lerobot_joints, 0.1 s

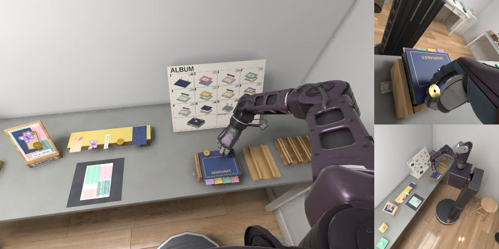R joints 74 44 -125 63 -38 62 48, 416 -257 930, 0 0 -100, -57 82 0, 22, tips 13 22 104, 20 56 105, 6 57 105, -9 33 55, -18 33 50. Torso joints 865. Base. Camera 122 -21 1576, 57 -14 -81, -24 -97 0
{"j1.pos": 74.1, "j2.pos": 43.6, "j3.pos": -125.3, "j4.pos": 63.1, "j5.pos": -37.6, "j6.pos": 62.5, "j7.pos": 48.1, "grip.pos": 28, "thumb_x.pos": 12.5, "thumb_y.pos": 21.6, "thumb_z.pos": 104.1, "index_x.pos": 20.1, "index_y.pos": 56.0, "index_z.pos": 105.4, "middle_x.pos": 5.6, "middle_y.pos": 56.8, "middle_z.pos": 105.4, "ring_x.pos": -8.7, "ring_y.pos": 33.4, "ring_z.pos": 55.3, "little_x.pos": -18.0, "little_y.pos": 32.8, "little_z.pos": 50.1, "t1.pos": 864.5, "forward.pos": 0.0, "left.pos": 0.0, "turn_left.pos": 0.0}

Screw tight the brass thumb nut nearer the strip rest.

{"j1.pos": 74.2, "j2.pos": 40.3, "j3.pos": -125.7, "j4.pos": 60.1, "j5.pos": -41.3, "j6.pos": 68.3, "j7.pos": 40.9, "grip.pos": 23, "thumb_x.pos": 12.5, "thumb_y.pos": 24.6, "thumb_z.pos": 104.1, "index_x.pos": 20.1, "index_y.pos": 53.0, "index_z.pos": 105.4, "middle_x.pos": 5.6, "middle_y.pos": 58.8, "middle_z.pos": 105.4, "ring_x.pos": -8.8, "ring_y.pos": 33.5, "ring_z.pos": 55.3, "little_x.pos": -17.2, "little_y.pos": 32.7, "little_z.pos": 49.6, "t1.pos": 864.5, "forward.pos": 0.0, "left.pos": 0.0, "turn_left.pos": 0.0}
